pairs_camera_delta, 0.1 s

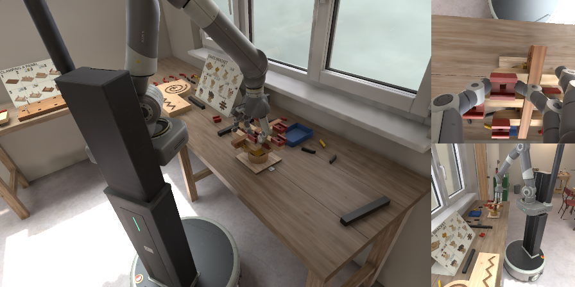R 154 -32 969, 11 79 60, -54 -46 71, 36, tips 0 -31 175, 30 94 177, 0 28 177, -30 95 176. Base. Camera 754, -11 -81 -58

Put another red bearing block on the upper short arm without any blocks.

position x=+0 y=-1 z=+1 rotation rx=-0.7 ry=+0.0 rz=+0.2 grip=-15 thumb thumb_x=+0 thumb_y=+17 thumb_z=-5 index index_x=+0 index_y=+0 index_z=+0 middle middle_x=+0 middle_y=-25 middle_z=-9 ring ring_x=+0 ring_y=+0 ring_z=+0
